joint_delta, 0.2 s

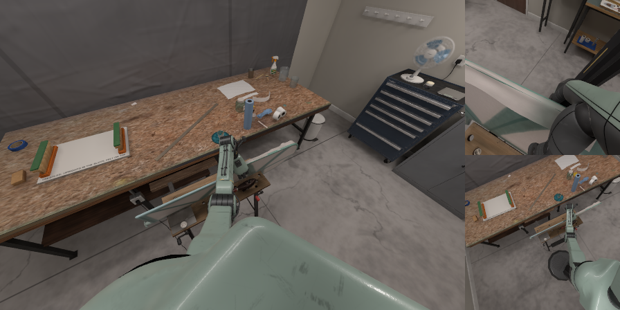R joints 61 36 58 -18 -99 151, 317 -595 972, 23 -40 -89, -82 41 -40, 42, tips 19 25 149, 27 87 150, 5 86 150, -16 86 146. Torso joints 824. Base. Head -60 50. Camera 69 -67 1799, 32 -55 -77, -86 -51 0

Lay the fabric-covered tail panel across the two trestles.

R500500500500500500493t500505500i500495500m500500499r500494500 B500500500 E500500
